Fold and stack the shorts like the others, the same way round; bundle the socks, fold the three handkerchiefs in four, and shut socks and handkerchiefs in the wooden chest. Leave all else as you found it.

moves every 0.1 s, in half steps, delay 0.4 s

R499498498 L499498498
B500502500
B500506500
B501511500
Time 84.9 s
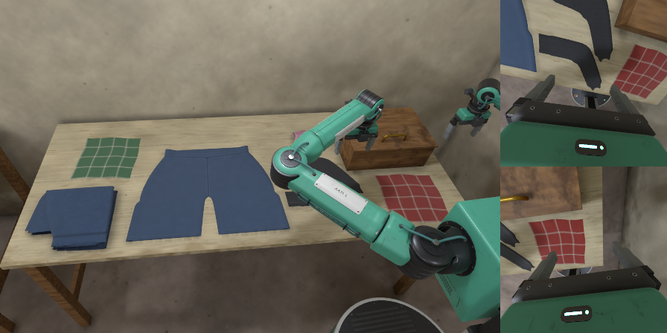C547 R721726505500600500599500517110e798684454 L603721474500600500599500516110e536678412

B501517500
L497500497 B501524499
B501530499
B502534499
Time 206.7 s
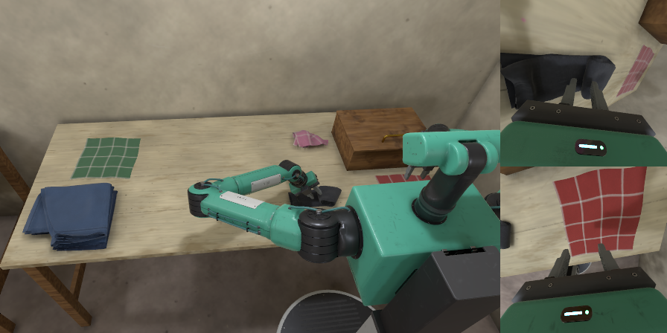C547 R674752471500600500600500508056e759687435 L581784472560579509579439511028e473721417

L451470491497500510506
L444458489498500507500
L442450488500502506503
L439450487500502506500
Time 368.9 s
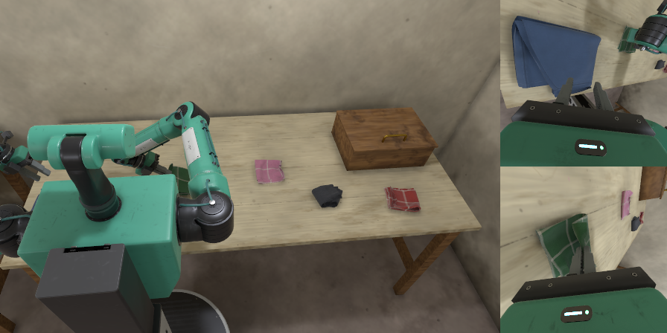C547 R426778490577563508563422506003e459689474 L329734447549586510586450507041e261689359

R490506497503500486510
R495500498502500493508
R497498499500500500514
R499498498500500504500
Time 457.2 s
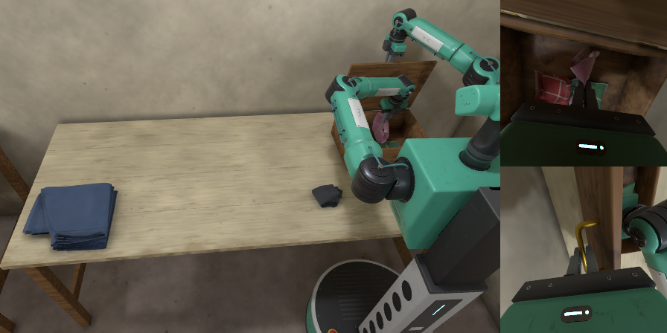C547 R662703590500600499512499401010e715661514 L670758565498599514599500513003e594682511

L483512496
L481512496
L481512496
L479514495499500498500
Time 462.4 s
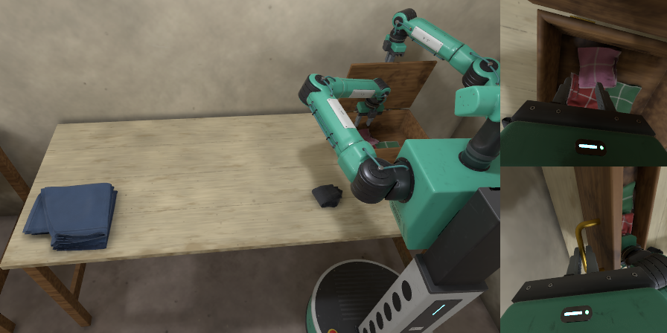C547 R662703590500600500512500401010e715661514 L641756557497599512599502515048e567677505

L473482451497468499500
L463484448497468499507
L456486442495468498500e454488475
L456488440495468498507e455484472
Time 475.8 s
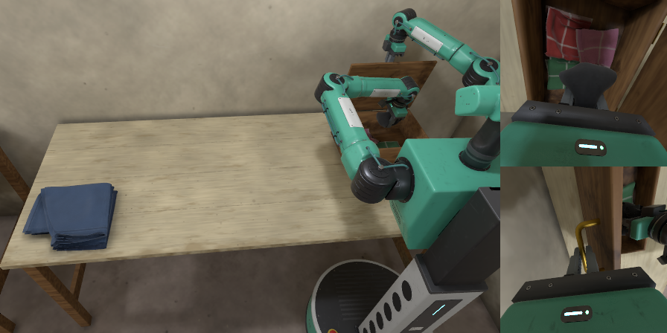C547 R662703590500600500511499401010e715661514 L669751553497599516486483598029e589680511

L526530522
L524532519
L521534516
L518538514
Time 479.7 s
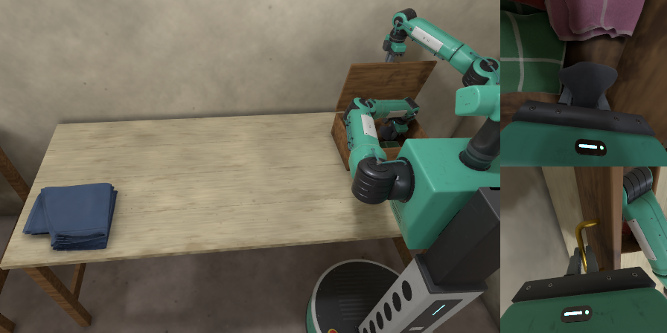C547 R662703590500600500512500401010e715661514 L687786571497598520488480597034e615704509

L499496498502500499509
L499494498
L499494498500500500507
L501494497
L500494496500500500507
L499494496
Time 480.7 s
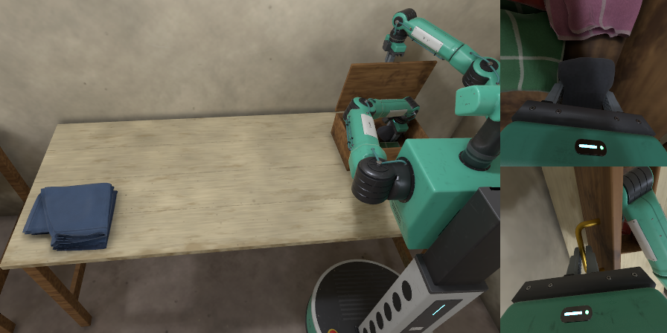C547 R662703590500600500512500401010e715661514 L687785571498598520488480597065e615704509

L500494496500500500508
L499494498
L499494498500500500508
L501494497
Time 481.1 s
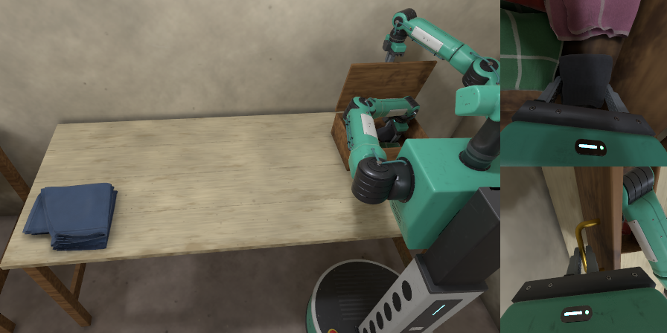C547 R662703590500600500512500401010e715661514 L686784571497598520488479597081e615703510

L500492496502500499508
L499490496
L499490498
L501488497
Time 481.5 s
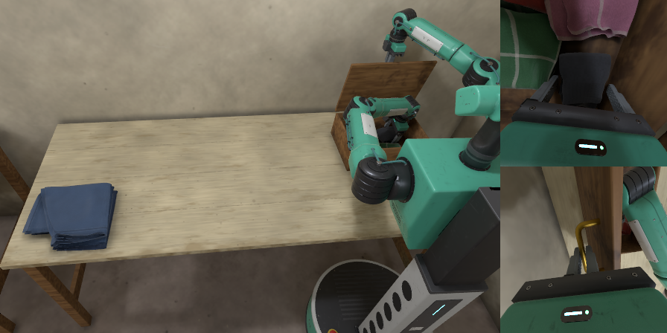C547 R662703590500600500512500401010e715661514 L686784571497598520488480597097e615703510

L500482496500500500503
L498478494
L500474494
L499472492
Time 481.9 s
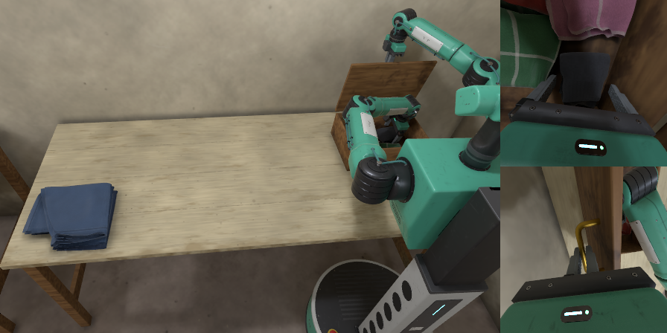C547 R662703590500600500512500401010e715661514 L687782571497598521488479597105e614701510

L499468492
L499466492
L501472491
hold
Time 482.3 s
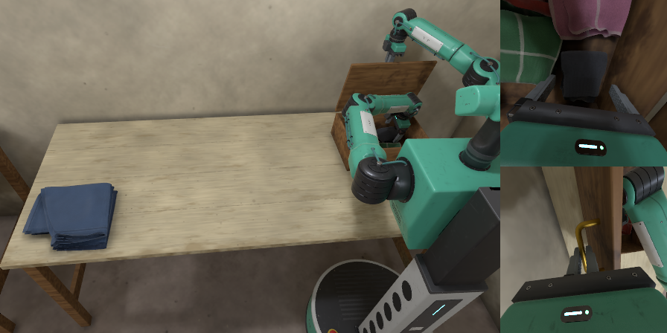C547 R662703590500600500512500401010e715661514 L687778570497598521488479597108e613699510

hold
hold
L498466488
L494436479
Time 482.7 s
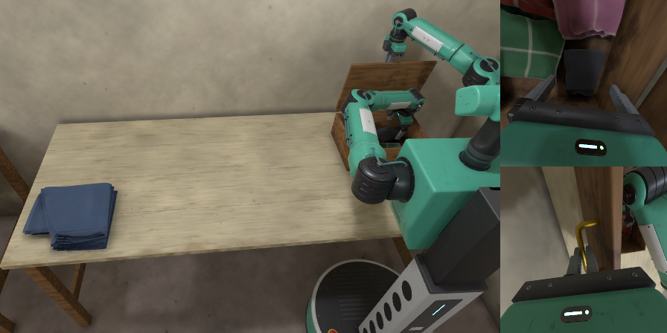C547 R662703590500600500512500401010e715661514 L687772569497598521488479597108e611695511

Re487504501 L488426475e475452503
L484434474
L483440472
L480450469498500501500
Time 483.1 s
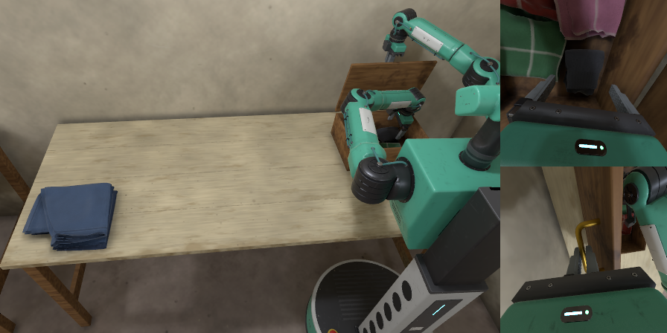C547 R662703590500600499512499401010e715661514 L687770568497598521488479597108e610694511

L474456467498502501500
L470462466496504500500
L462466463496504500500
L457470461496504501500
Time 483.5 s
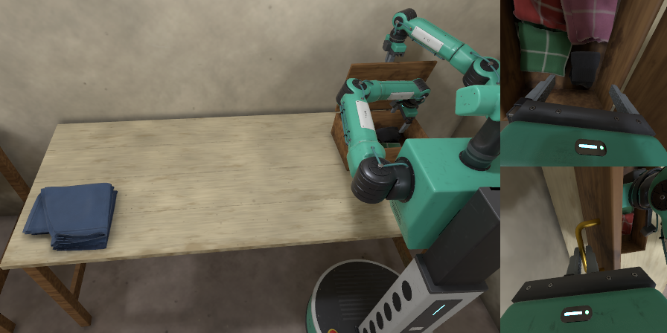C547 R662703590500600500512500401010e715661514 L683754562498598521488479597108e602682511

L452470458496504501500
L449474455496504500500
L444476455496504500500
L443480458496506500500
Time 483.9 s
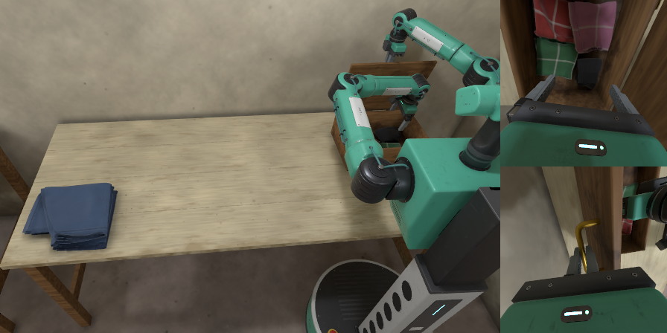C547 R662703590500600500512500401010e715661514 L676746555498598519490481598108e591677510

L441484458496506500500
L441486458496504501500
L442488460496506501500
L443490462496510501500
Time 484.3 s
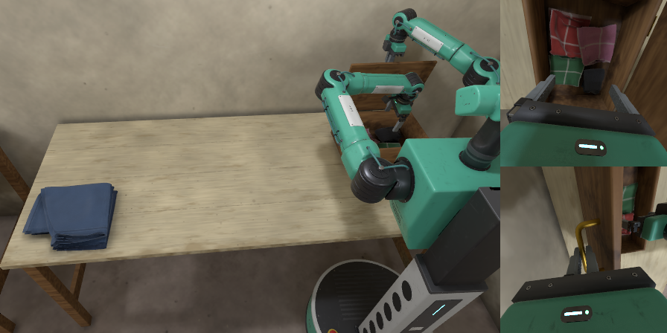C547 R662703590500600500512500401010e715661514 L664741546499599516493484598108e577673508

L438494462496512501500e439494474
L436494460496512501500
L434494461498510501500
L432494462498510501500
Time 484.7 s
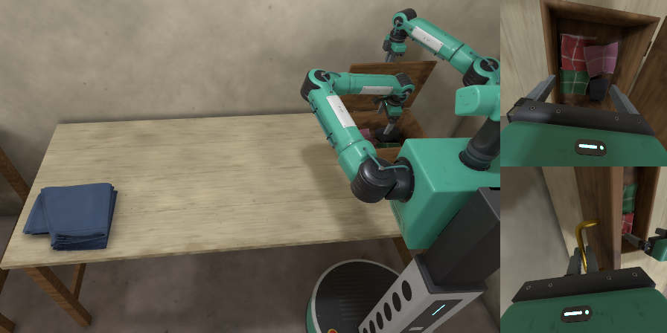C547 R662703590500600500512500401010e715661514 L652739537500599514498486599108e563672503

L432494462496512501500
L432494462496512501500
L430494463496510501500
L428494463496510501500e438504449
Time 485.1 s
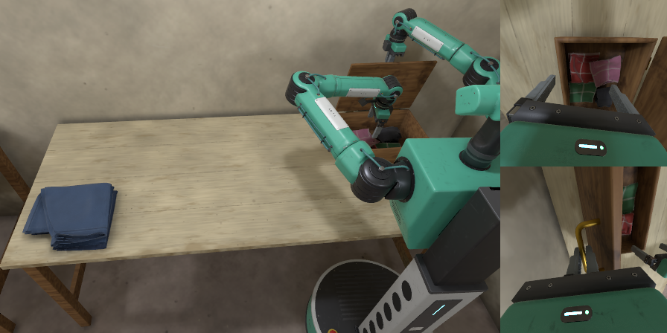C547 R662703590500600500512500401010e715661514 L639738530500599512506488599108e552671498

L430496463496512501500e438502444
L433496464498512501500
L434496467498510501500
L435496469496510501500
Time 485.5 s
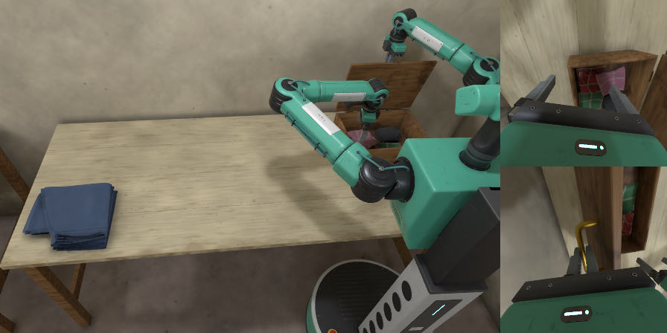C547 R662703590500600500512500401010e715661514 L624737522501600510514490598108e537672488

L437498469496510501500
L437498469496510501500
L437498470496510501500
L438498472496508501500e467506442
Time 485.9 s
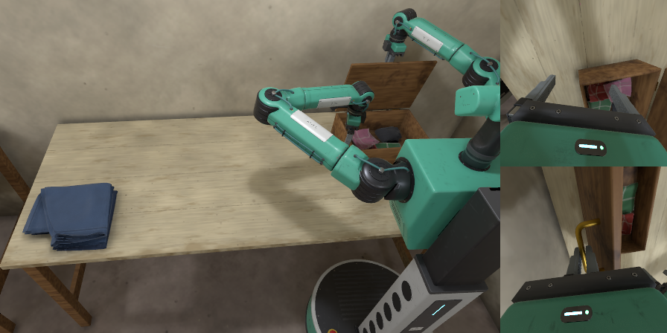C547 R662703590500600500512500401010e715661514 L609737515502600508523492597108e524673475

L440498472497508503500
L441498473497510503500
L441498475494510502500
L441498475494508502500
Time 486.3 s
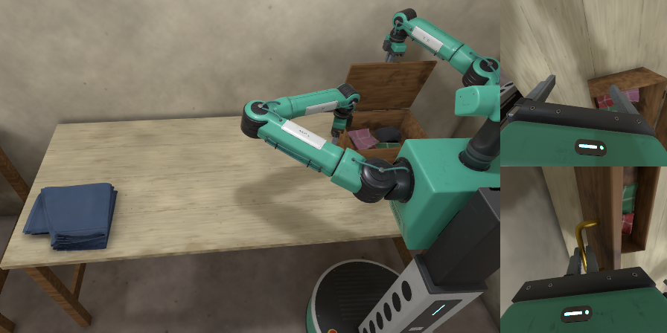C547 R662703590500600500512500401010e715661514 L595737508502600505530494595108e514676461

L441498475497508503500
L446496478499508503500
L469496486498506501500
L491498493
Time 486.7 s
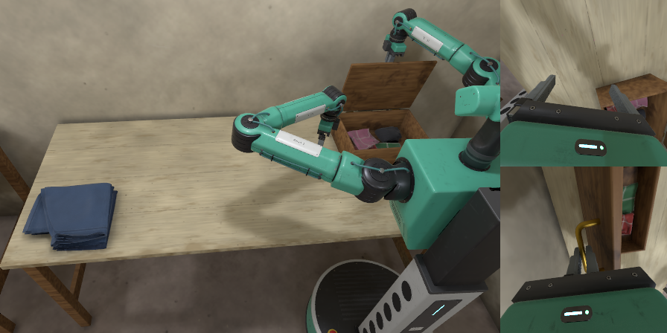C547 R662703590500600500512500401010e715661514 L580737502501600501538498593108e506680444

hold
hold
L530498512500510500494
L558500523499520498486e525480572
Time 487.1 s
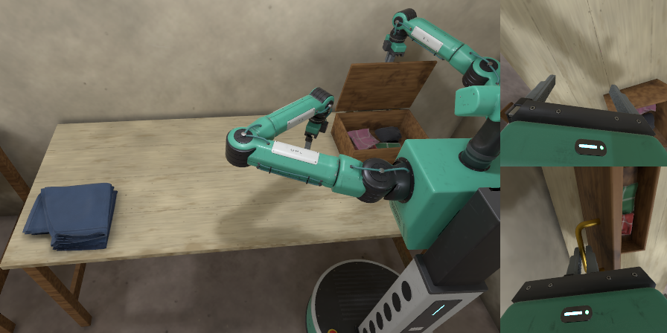C547 R662703590500600500512500401010e715661514 L571737499500600500542500591108e503682436

L571502529497524499500e530480583
L569504529499526498492e532482578
L568506527499526496500
L568504527499524496492
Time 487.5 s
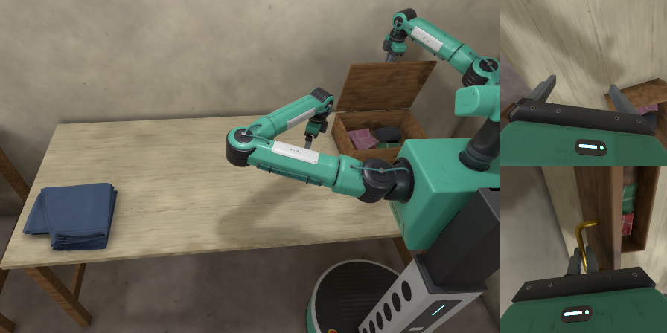C547 R662703590500600500511500401010e715661514 L573737500500600500545500589102e504681439

L568506526499524498500
L566506526499524498492
L566506528499526496500
L566508528499526496495e551496566
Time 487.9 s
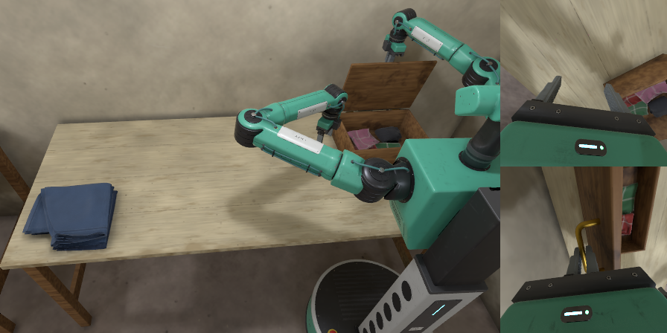C547 R662703590500600499512499401010e715661514 L588738507502600498561501579086e511677456

L566508528499524498500
L569508529497524499494
L570510531497524497500
L572512532497524497495
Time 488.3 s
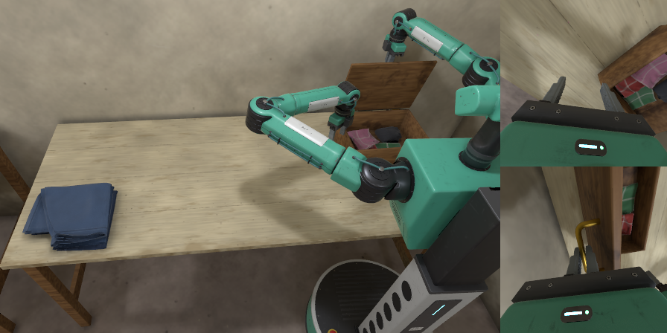C547 R662703590500600500511499401010e715661514 L602740513503600496574501567070e520677471

L572512532497524497500
L570512531499524498494e567506552
L563514530499524498500
L559516525497524499494
